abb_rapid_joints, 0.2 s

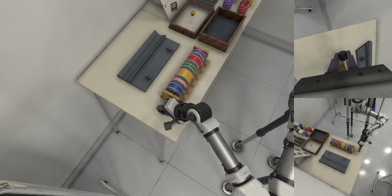R joints -95 73 91 133 123 63 -120, 698 138 56, 66 -12 -74, 73 -11 67, 25. Torso joints 639. Camera 574 469 894, 22 -38 -90, -91 -42 -5
MoveAbsJ [-95.1,73.1,91.1,132.5,123.0,62.9,-120.2], vmax, fine, tool0;
g_MoveTo 24.6;
Set_torso [638.8];

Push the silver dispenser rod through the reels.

MoveAbsJ [-94.6,72.6,91.5,134.0,124.5,63.9,-122.2], vmax, fine, tool0;
g_MoveTo 0.0;
